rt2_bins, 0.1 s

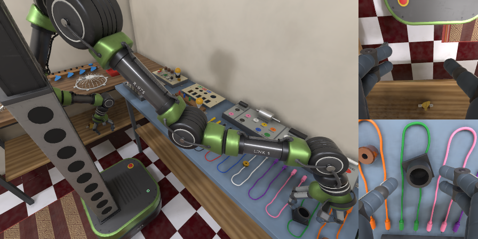R 410 -808 858, 0 2 -100, -19 98 2, 55, tips 0 -37 146, 12 36 147, -12 36 147. L 93 229 625, 0 0 -100, -99 12 0, 69, tips 0 44 145, 12 -42 147, -12 -42 147. Base. Camera -30 -709 1413, 48 58 -65, 77 -64 0

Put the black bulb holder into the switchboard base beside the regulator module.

0 128 127 127 128 128 128 162 128 129 128 128 127 128 128 127 128 128 128 128 128 128 128 113 128 128 128 128 128 128 128 128 128 128 128 128
